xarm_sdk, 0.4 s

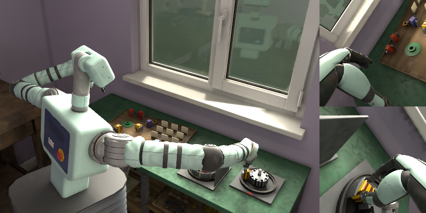R 665 -365 828, 3 -3 -100, 92 40 2, 12, tips 13 23 104, 13 58 105, 5 38 52. L 357 458 969, -1 0 -100, -100 0 1, 81, tips 13 10 103, 18 -89 104, 3 -90 105. Base. Camera -357 -1016 1782, 54 68 -49, 79 -62 1
right.set_servo_cartesian([665.1, -364.9, 827.9, 179.0, 2.3, 113.4])
right.set_gripper_position(128)
right.move_thumb(12.5, 23.2, 104.0)
right.move_index(13.2, 58.0, 105.4)
right.move_middle(5.3, 38.0, 52.4)
left.set_servo_cartesian([356.7, 457.5, 969.4, 179.6, 0.1, -90.0])
left.set_gripper_position(850)
left.move_thumb(12.7, 10.3, 103.3)
left.move_index(17.8, -89.0, 104.3)
left.move_middle(3.5, -89.5, 105.3)
base.move(0.0, 0.0, 0.0)

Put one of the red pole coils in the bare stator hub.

right.set_servo_cartesian([665.2, -365.1, 893.1, 179.0, 2.3, 113.3])
right.set_gripper_position(135)
right.move_thumb(12.6, 21.3, 104.0)
right.move_index(13.2, 57.4, 105.3)
right.move_middle(5.3, 36.0, 58.5)
left.set_servo_cartesian([356.3, 457.5, 969.5, 179.7, 0.1, -90.0])
